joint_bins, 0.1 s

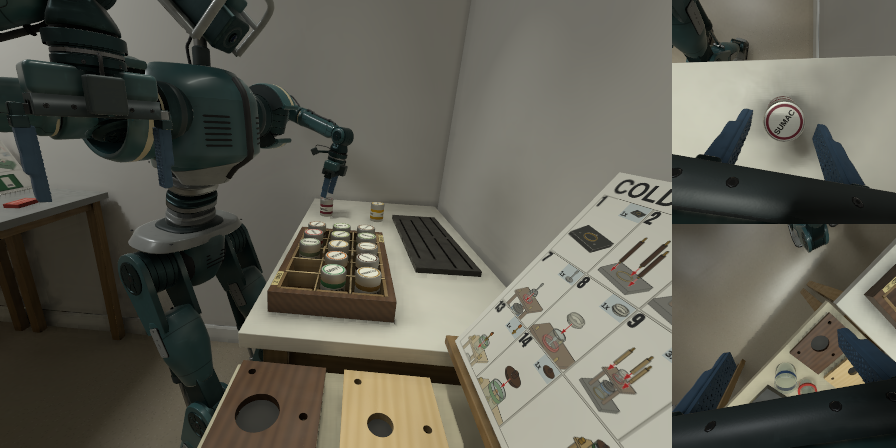R joints 119 93 -88 133 -68 114 -120, 258 -361 263, -1 0 -100, 26 97 0, 110. L joints 76 123 -94 136 88 -86 19, 140 446 90, -22 -3 -98, -11 99 0, 66. Torso joints 428. Base. Camera 649 -575 347, -39 86 -32, 90 43 5

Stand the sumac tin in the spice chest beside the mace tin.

128 128 128 128 128 128 128 255 127 127 125 126 125 131 128 153 128 128 128 128
